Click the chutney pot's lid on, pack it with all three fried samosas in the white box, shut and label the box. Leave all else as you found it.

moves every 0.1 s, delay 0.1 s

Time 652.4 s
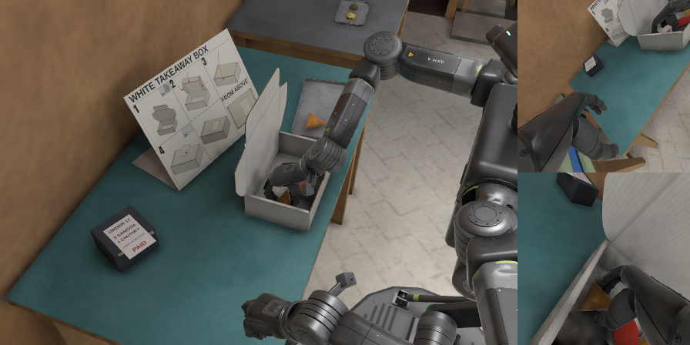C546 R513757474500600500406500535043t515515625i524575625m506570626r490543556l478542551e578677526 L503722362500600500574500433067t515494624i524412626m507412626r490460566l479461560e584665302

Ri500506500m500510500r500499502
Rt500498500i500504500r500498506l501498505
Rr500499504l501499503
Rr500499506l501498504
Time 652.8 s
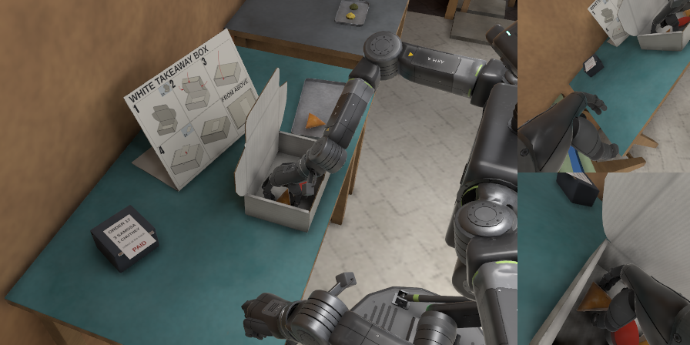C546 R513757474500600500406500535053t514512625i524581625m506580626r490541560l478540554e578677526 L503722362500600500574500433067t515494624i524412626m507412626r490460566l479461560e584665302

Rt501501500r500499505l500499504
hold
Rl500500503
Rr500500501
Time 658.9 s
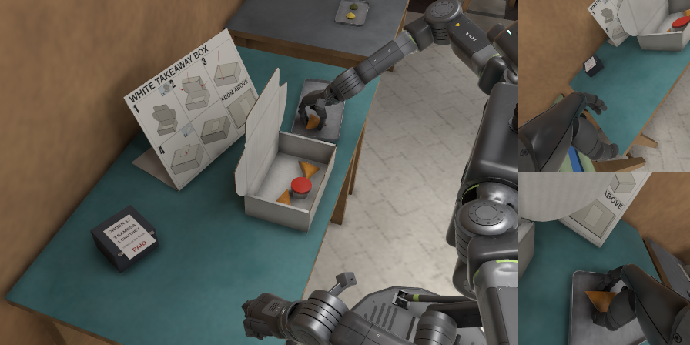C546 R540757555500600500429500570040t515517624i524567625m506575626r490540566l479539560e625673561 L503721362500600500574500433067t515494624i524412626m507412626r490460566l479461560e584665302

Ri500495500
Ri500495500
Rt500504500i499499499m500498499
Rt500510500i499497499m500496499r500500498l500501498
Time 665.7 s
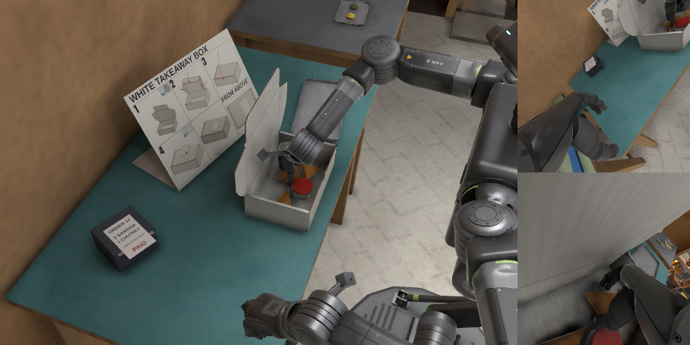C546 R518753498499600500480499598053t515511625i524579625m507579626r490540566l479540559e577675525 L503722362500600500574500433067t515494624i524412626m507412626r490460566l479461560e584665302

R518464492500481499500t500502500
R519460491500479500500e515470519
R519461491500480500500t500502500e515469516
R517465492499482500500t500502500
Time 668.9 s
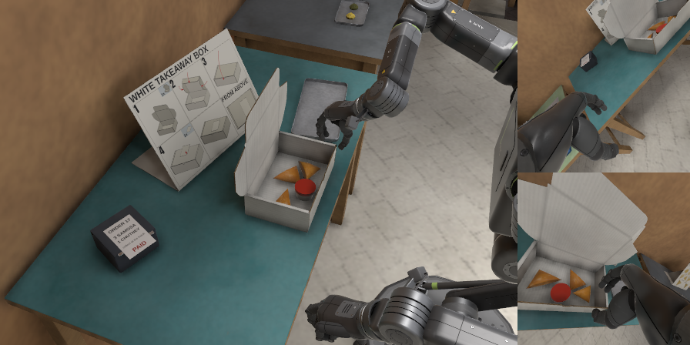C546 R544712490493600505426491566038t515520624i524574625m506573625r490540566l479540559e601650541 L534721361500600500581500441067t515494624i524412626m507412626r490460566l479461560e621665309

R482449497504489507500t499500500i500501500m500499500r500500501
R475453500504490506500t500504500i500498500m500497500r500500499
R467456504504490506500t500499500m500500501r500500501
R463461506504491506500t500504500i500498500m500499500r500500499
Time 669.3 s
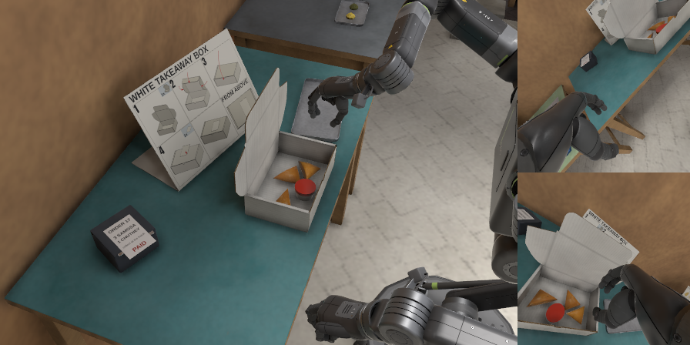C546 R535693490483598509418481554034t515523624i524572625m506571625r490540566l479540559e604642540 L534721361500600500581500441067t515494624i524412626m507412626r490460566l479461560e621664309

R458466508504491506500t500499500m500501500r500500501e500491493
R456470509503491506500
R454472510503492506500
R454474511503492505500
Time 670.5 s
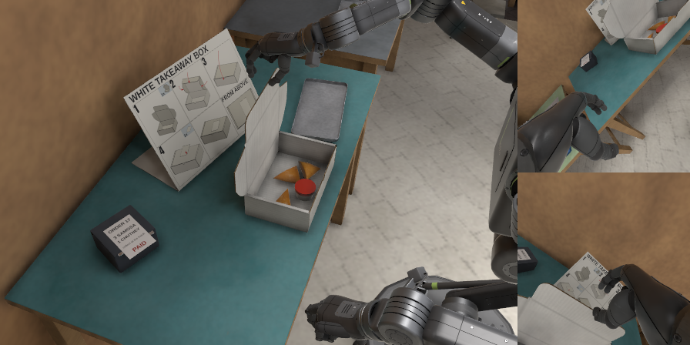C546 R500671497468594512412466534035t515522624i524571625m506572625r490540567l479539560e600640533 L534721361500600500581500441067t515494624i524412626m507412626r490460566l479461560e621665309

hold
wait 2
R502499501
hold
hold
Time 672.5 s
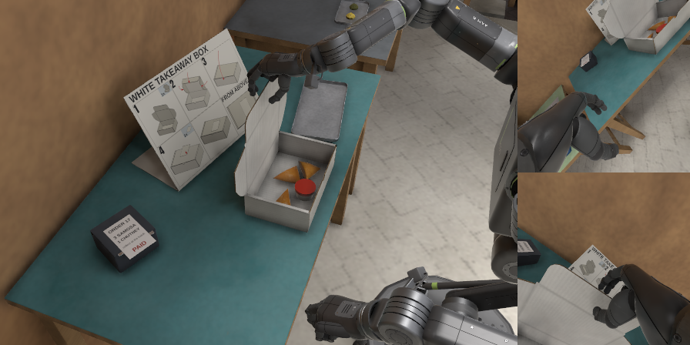C546 R501685497468594512412466534029t515524624i524569625m506568625r490540567l479539560e598646535 L534722361500600500581500441067t515494624i524412626m507412626r490460566l479461560e621665309

Rt500503500i500496500m500495500
Rt500503500i500496500m500495500
Rt500503500i500496500m500495500
Rt500504500i500496500m500495500
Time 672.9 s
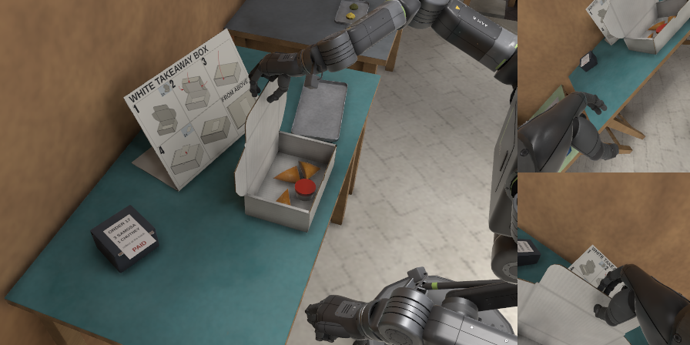C546 R501685497468594512412466534020t515528624i524564625m506562625r490540567l479539560e598646535 L534722361500600500581500441067t515494624i524412626m507412626r490460566l479461560e621665309

Rt500504500i500496500m500495500
Rt500504500i500495500m500495500
Rt500504500i500495500m500495500
Rt500504500i500495500m500495500
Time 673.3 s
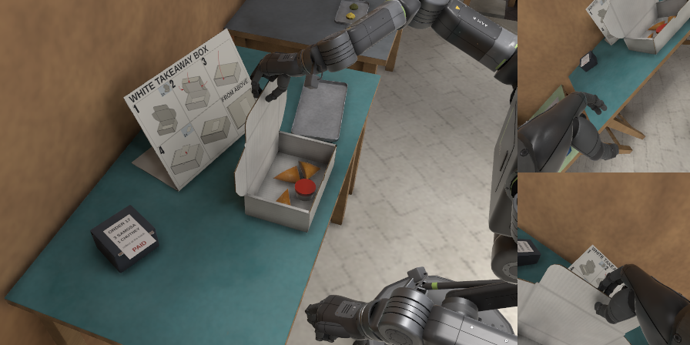C546 R501685497468594512412466534009t515533624i524558625m506556625r490540567l479539560e598646535 L534722361500600500581500441067t515494624i524412626m507412626r490460566l479461560e621665309

Rt500504500i500495500m500495500
Rt500504500i500495500
Rt500501500m500499499
Rt500504499i499499499m499497498r500500499l500501499
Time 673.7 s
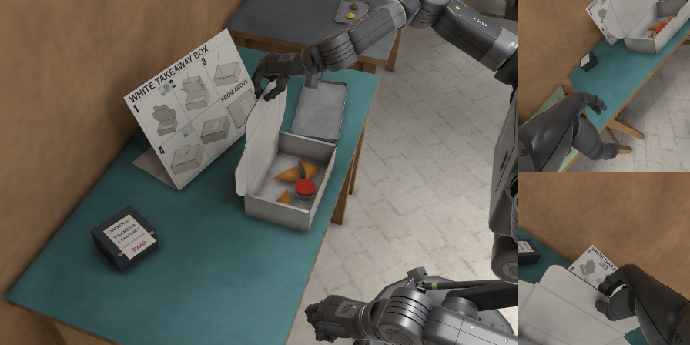C546 R501685497468594512412466534002t515536624i524553626m507552626r490540567l479539560e598646535 L534722361500600500581500441067t515494624i524412626m507412626r490460566l479461560e621665309

Rt501508497i499498498m499495497r500500497l501500498
Rt501511496i499497498m499494497l501500497
Rr500500497l501500497
Ri499496499m500493497r500500497
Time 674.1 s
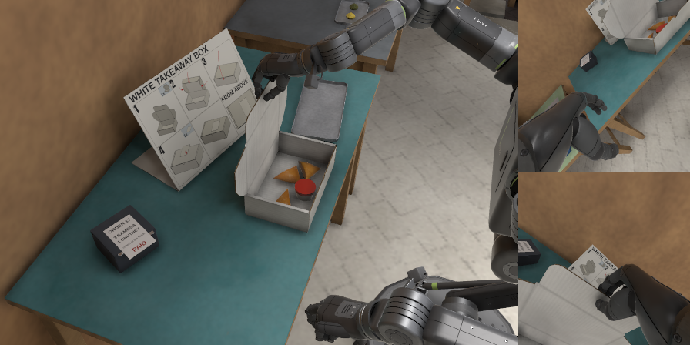C546 R501685497468594512412466534000t515538624i524552625m506552625r490540564l479539557e598646535 L534722361500600500581500441067t515494624i524412626m507412626r490460566l479461560e621665309

Rr500500497l501500497
Rr500500497
Rr500500497l500500498
Rm499494497r500500497l500500498
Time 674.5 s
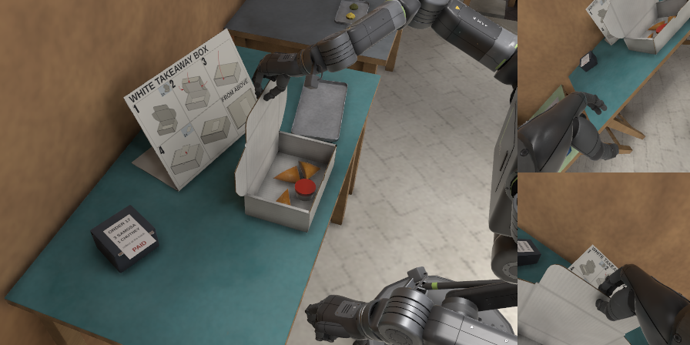C546 R501685497468594512412466534000t515537624i524552625m507551625r491540561l480539555e598646535 L534722361500600500581500441067t515494624i524412626m507412626r490460566l479461560e621665309

hold
hold
R504500499502500504500r499501499l500501499
R509501498503500508500
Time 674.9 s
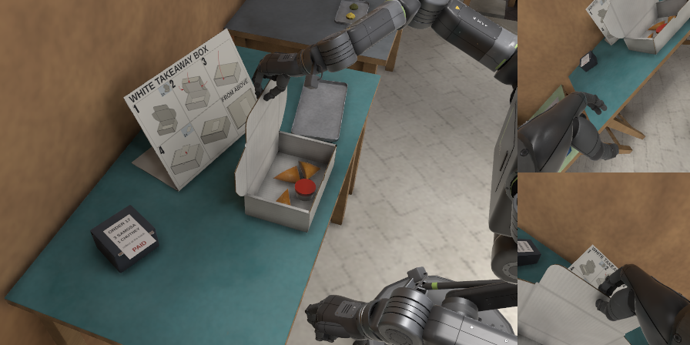C546 R501685497467593513413464533000t515537624i524552625m507551625r491540558l479539552e599646536 L534722361500600500581500441067t515494624i524412626m507412626r490460566l479461560e621665309

R515503496506500513500
R518507494507501518500r500501499l500501499
R521512493509501523500
R522518493510500525500e496514502
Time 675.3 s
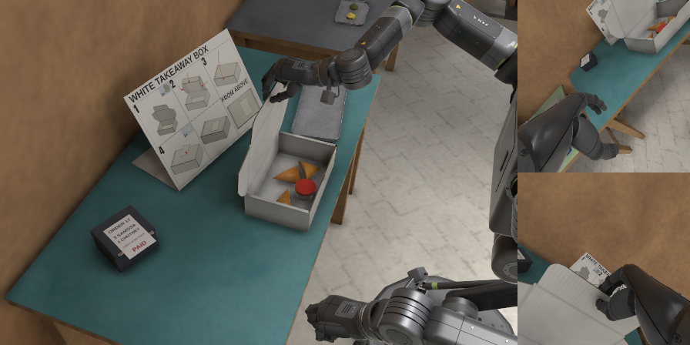C546 R506685495450584520422446530000t515538624i524553625m507552626r490541557l479541551e600646538 L534721361500600500581500441067t515494624i524412626m507412626r490460566l479461560e621665309

R521525493510500527500t500508497m499492496r500502499l500501500e491520498
R517530494510500527500e485527492
R512536496510500527500t500506498m499492496e482540489
R506540498510500525500e483553491 L498500502
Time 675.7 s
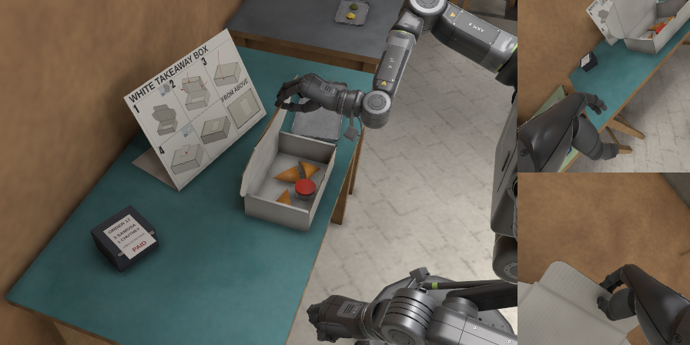C546 R514692492420552531452415519000t515543621i524556626m507555627r490543556l478542551e596656537 L535722361500600500581500441067t515494624i524412626m507412626r490460566l479461560e621665309

R502535500510500523500e487554492
R500532501508500519500e491550492
R498526502506500513500i498491497e495538494
R498517502504500508500t501504499i498494498m499492497e498527496
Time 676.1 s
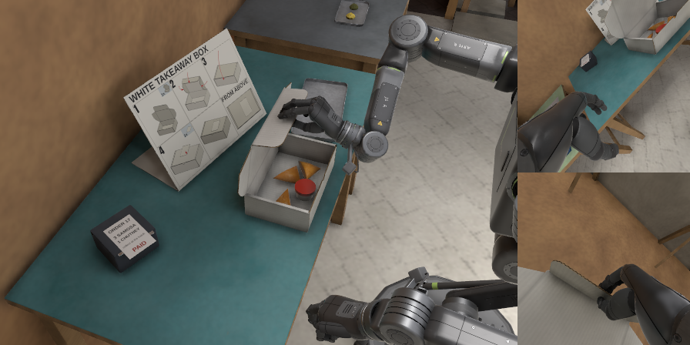C546 R514699492410527535475404510000t515542622i524556626m507556627r490543556l478542551e593671535 L534721361500600500581500441067t515494624i524412626m507412626r490460566l479461560e620665309

R499511502502500504500t500503499i500499499m500498499e500518499
Rt500502499i500501500m500501500e501513500
Rt500501499i500502500m500502500
Rt500500499i500502500m500501500
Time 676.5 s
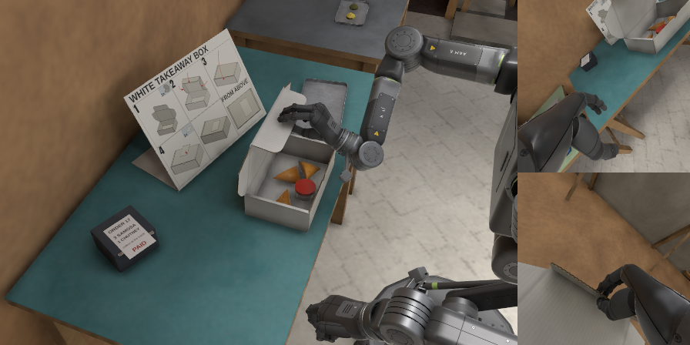C546 R514702492409520535482402508003t515541622i525560627m507560628r490543556l478542551e593679535 L534721361500600500581500441067t515494624i524412626m507412626r490460566l479461560e621665309

Rt500498500i500501500m500501500
Rt500493501i499504499m500504499r500499501l500499501
Rt500485502i500510498m499511498r500497503l500500503
Rt500483502i499512497m499513496r500498506l501498505
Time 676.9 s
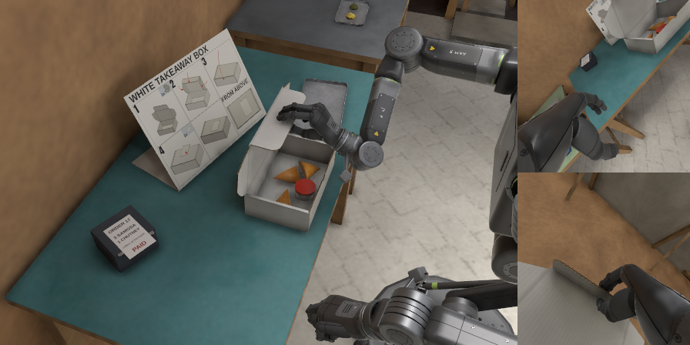C546 R514702492409520535481402508018t515534623i525567626m507568627r490541557l478541552e593679535 L534721361500600500581500441067t515494624i524412626m507412626r490460566l479461560e621665309

R499502501i498510497m498510496r500499504l500499503
Rm499503498r500500503
Rm500498500r500500503l501499503
Ri500498500m500495501r500500504
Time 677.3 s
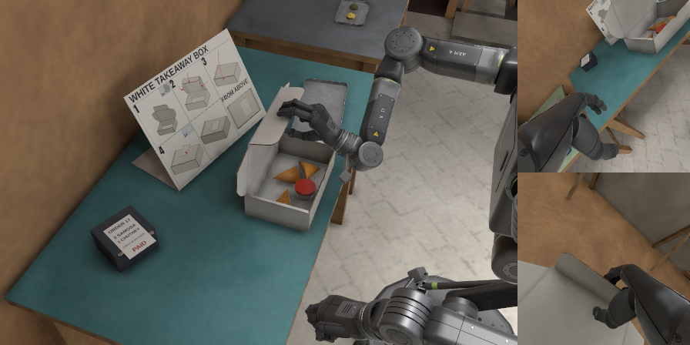C546 R514703492409521535481402508040t515522624i523578624m506578624r490540562l478540555e593679535 L534721361500600500581500441067t515494624i524412626m507412626r490460566l479461560e621665309

Ri500496501m500494500r500500505
Ri500495501m500493500r499500505l500500502
Ri500494501m500492500
Ri500494501
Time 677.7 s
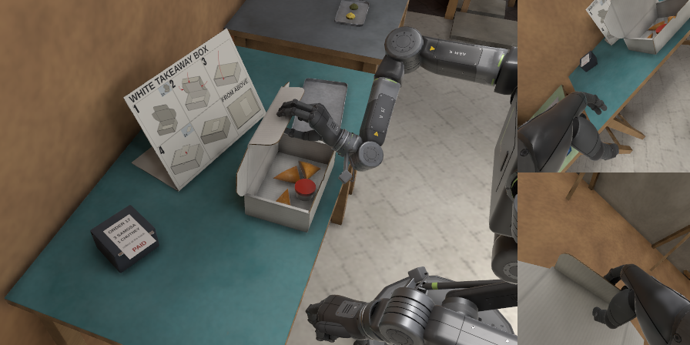C546 R514702492409520536481402508038t515522624i523575625m506575626r490540568l479539560e593679535 L534721361500600500581500441067t515494624i524412626m507412626r490460566l479461560e621665309

Rm500493499r500500499
Ri500496500
Rm500494498r501500498e501504501
Ri501496499
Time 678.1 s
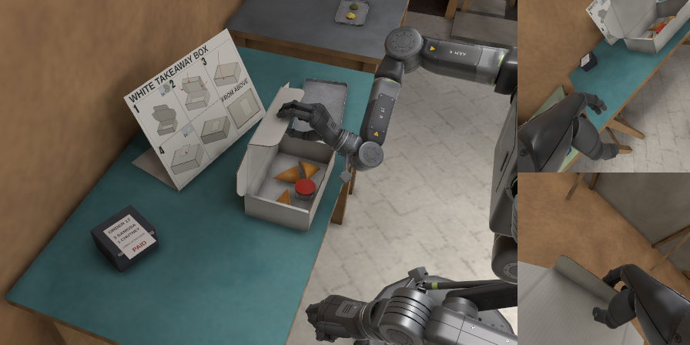C546 R514702492409520535481402508035t515522624i523572626m506572626r490540567l479539560e593679535 L534721361500600500581500441067t515494624i524412626m507412626r490460566l479461560e621665309

Re502506502
Rr500500499
Ri500498500
hold
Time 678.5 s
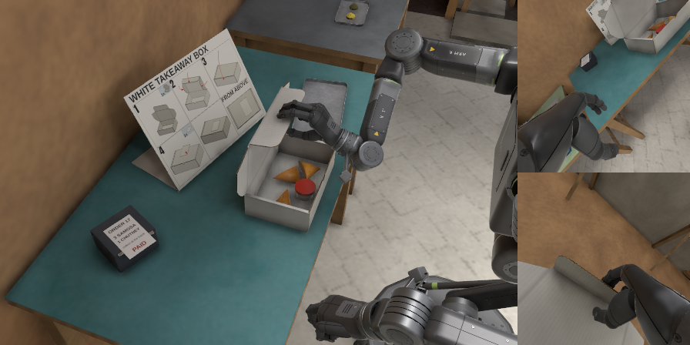C546 R514702492409520535481402508034t515522624i524571625m506571625r490540566l479539560e594681536 L534721361500600500581500441067t515494624i524412626m507412626r490460566l479461560e621664309

Rm500497499
R504502500i499499500 L498498504t500494500i500504500m500506500
R514502496m500497500e503510504 L495497508502498500500t500489500i500509500m500511500
R524501493500500499500m500498500e507518508 L490495516504496499500t500488500i500510500m500512500
R531500492499500498500e511524512 L483492526507494498500t500489500i500511500m500511500
R532497500497498496500e518521520 L477490535509493497500t500497500i500506500m500506500
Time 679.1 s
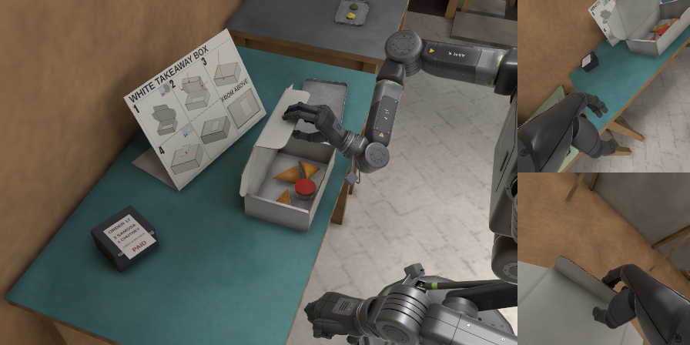C546 R519703490409521535480402508034t515522624i523571625m506571625r490540566l479539560e595684538 L532721364500600503582501443049t515485624i524420626m507422626r490460566l479461560e618665309

R528494512494496491500e524509530 L473489541511491497500t500498500i500506500
R523489526491494487500e531492540 L471487545512489497500t500501500m500502500
R519486537489493482500m500499499e540478548 L470487546512489497500t500495499i499505499m500504499r500500499l500500499
R516485543487492480500i501500500e549470550 L470487546512489497500t499500500i500501500m500501500r499500500l500501500
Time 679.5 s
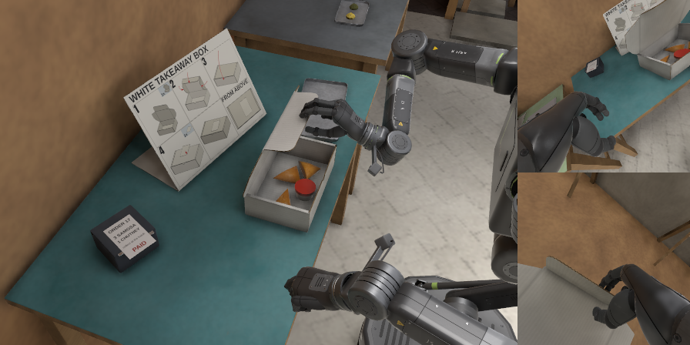C546 R530701495411537527466407515034t515522624i523571625m506571625r490540566l479539560e608685554 L521716381504598519589505455037t515480624i524428626m507428626r490460566l479461560e599671313

R514485546485491479500i500501500e559468549 L470487545512489497500t500498500i500499500m500499500
R511487546483492480500i500501500e561470541 L470487545512489497500r500500501
R506489547481494481500m500499500e559473532 L470487545513489497500t500499500
R500492546478497482500m500499500 L470488545513489497500l500499500
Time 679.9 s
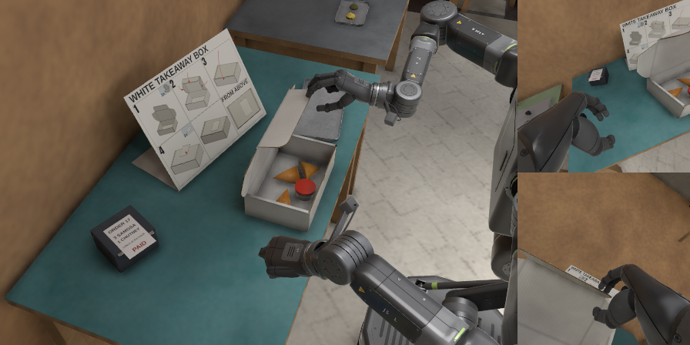C546 R535697512423564508440425527034t515522624i524571625m507571625r490540566l479539560e631673570 L509711400505593536595506470035t515478624i524428626m507428625r490460566l479462560e582676320

R494496545476500484500m500500501 L470488544512490497500
R489499542475502487500m500501501 L471488545512490497500
R484502541475504489500m500502500 L471487545512489497500
R481503540474506490500 L471487546513489497500
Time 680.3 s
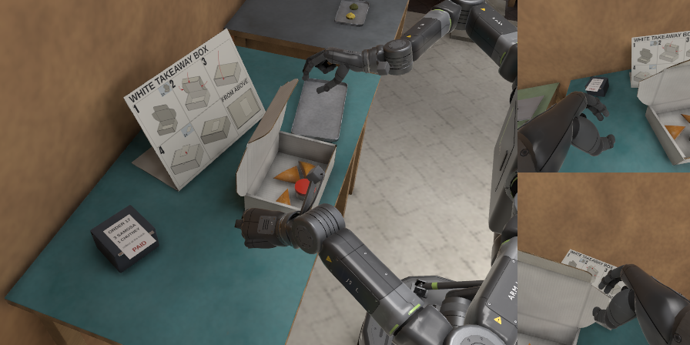C546 R534696526436576487428447545034t515522624i524572625m507571626r490540566l479539560e642670574 L498707416504587549598506483035t515478624i524428626m507428625r490460566l478461560e572679328

R481505539475507490500e501493500 L471488545513489497500e469505534
R482505536476507490500 L473489542512489498500
R483505533478506491500 L476489538510490498500
R486503528481505493500 L482491529508493498500
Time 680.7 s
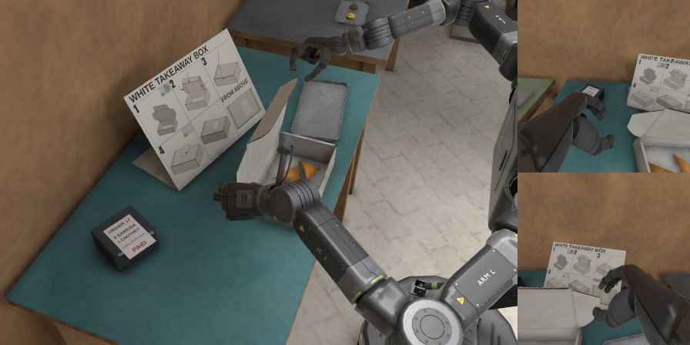C546 R526698540445576466427476564035t515522624i524572625m507572625r490540566l479539560e643668574 L486702434499577564600502498035t515478624i524428626m507428625r490460566l478461560e559681341

R490502522485504495500 L489494519505495499500
R494501515490503496500 L494496510503497500500
R497500508494502497500 L497497506502498500500
R498500504 L498498503
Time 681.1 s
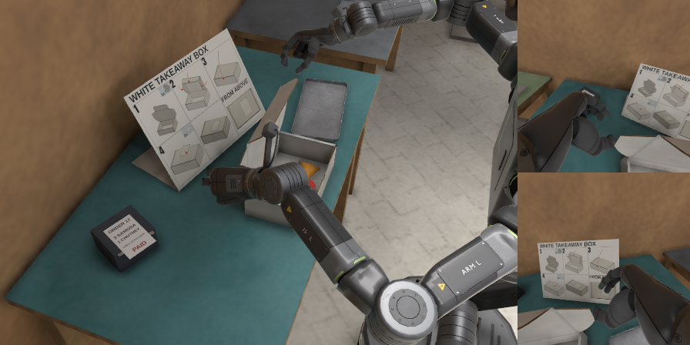C546 R521699549449572453430497571035t515522624i524572625m507572625r490540566l479539560e641667573 L480700443496572569600500506035t515478624i524428626m507428625r490460566l478461560e554682349

hold
R501500500500500500500
hold
hold
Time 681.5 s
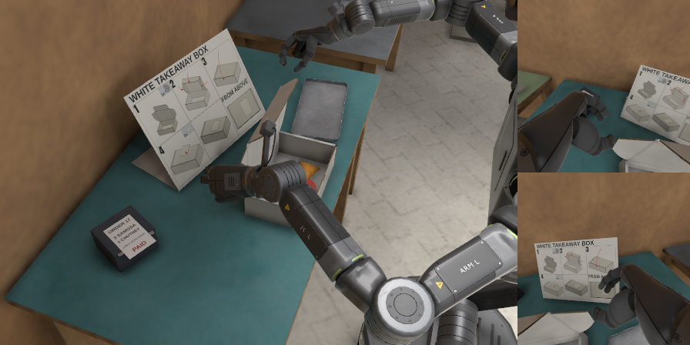C546 R521700550449571451430500572035t515522624i524572625m507572625r490540566l479539560e640667573 L480700444496571570600500507035t515478624i524428626m507428625r490460566l478461560e554683350

hold
hold
R501498499 L502499499
hold
hold
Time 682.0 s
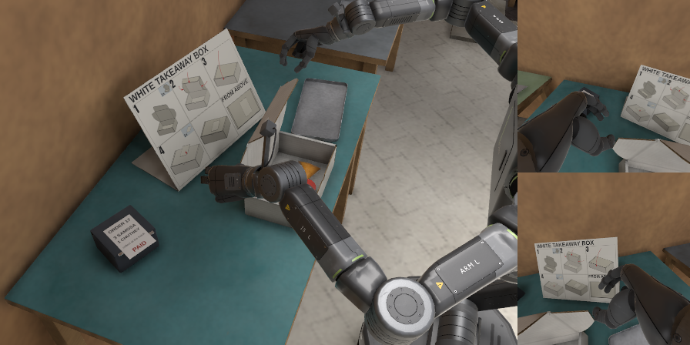C546 R521700550449571451430500572035t515522624i524572625m507572625r490540566l479539560e640667573 L480700444495571570600500507035t515478624i524428626m507428625r490460566l478461560e554683350

hold
R499504494 L504503504
R498510489 L506509509
R497515484499500500500 L508514513501500500500
R496516482e491504497 L509516515
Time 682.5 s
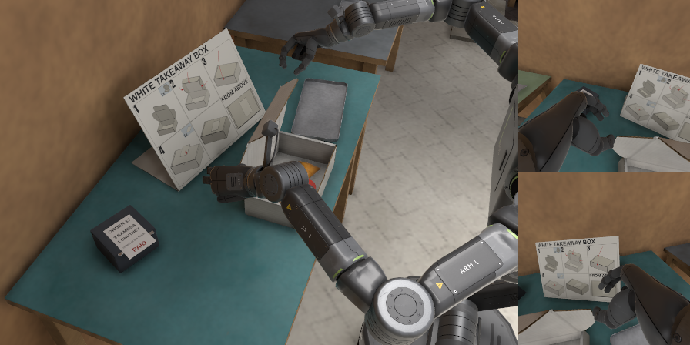C546 R520702548449571451430500572035t515522624i524572625m507572625r490540566l479539560e638669573 L481702446496571570600500507035t515478624i524428626m507428625r490460566l478461560e553684351

R496517480 L510517515
R497516481 L510516515
R498514486 L508513512
R498509490 L506509509
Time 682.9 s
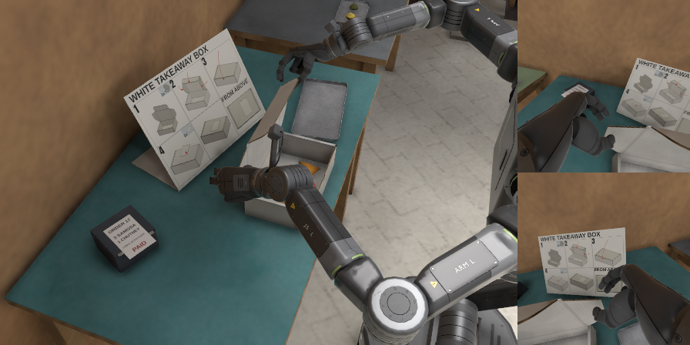C546 R518709540449571451430500572035t515522624i524572625m507572625r490540566l479539560e635671571 L485709452496571571600500507035t515478624i524428626m507428625r490460566l478461560e553687353

R499504495 L503504504
hold
hold
Rt500502500i500497500m500498500 Lt500498500i500504500m500503500
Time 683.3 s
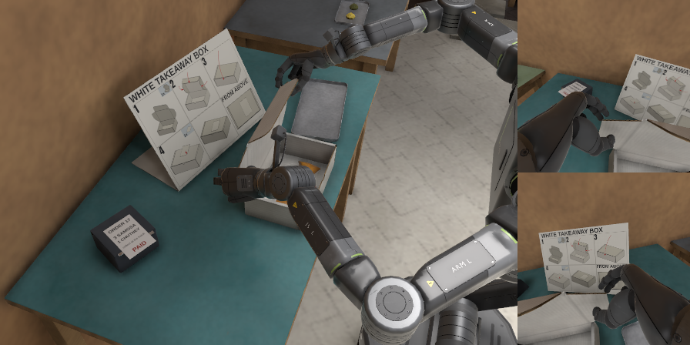C546 R518711539449571451431500572035t515522624i524572625m507572625r490540566l479539560e634672571 L485711454495571571600500507035t515478624i524428626m507428625r490460566l478461560e553688354

Rt500504500i500495500m500495500 Lt500495500i500506500m500506500
Rt500504500i500495500 Li500506500
Rt500504500i500495500m500495500 Lt500496500i500506500m500506500
Rt500503500i500495500m500495500 Lt500496500i500506500m500506500
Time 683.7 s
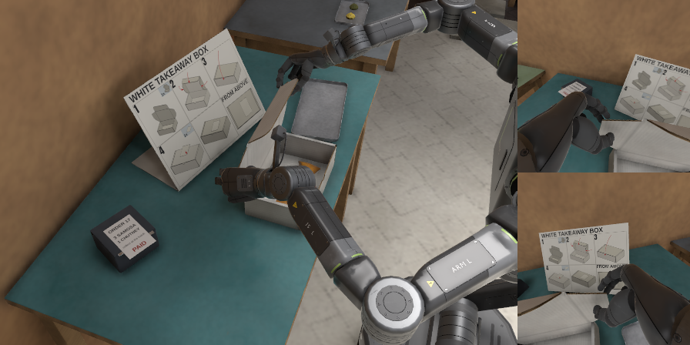C546 R518711539449571451431500572027t515526624i524567626m507568625r490540566l479539560e634672571 L485711454495571571600500507025t515474624i524434626m507434626r490460566l478461560e553688354

Rt500503500i500495500m500495500 Lt500496500i500506500m500506500
Rt500504500i500494500m500495500 Lt500496500i500507500m500506500
Rt500504500i500494500m500495500 Lt500496500i500507500m500506500
Rt500504500i500494500m500495500 Lt500496500i500507500m500506500
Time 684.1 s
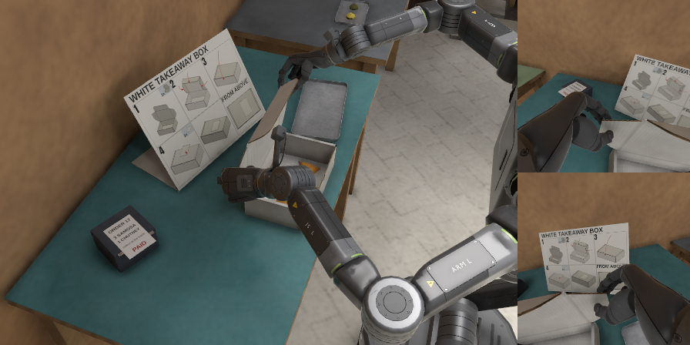C546 R518711539449571451431500572015t515530624i524559626m507561625r490540566l479539560e634672571 L485711454495571571600500507011t515469624i524443626m507442626r490460566l478461560e553688354

Rt500504500i500494500m500495500 Lt500496500i500507499m500506499
Rt500504500i500494500m500495500 Lt500495500m500504499
Rt500504500i500495499m500495500 Lt499495500m500500499
Rt500504500m500495500 Lt500498499i499501500m499502499
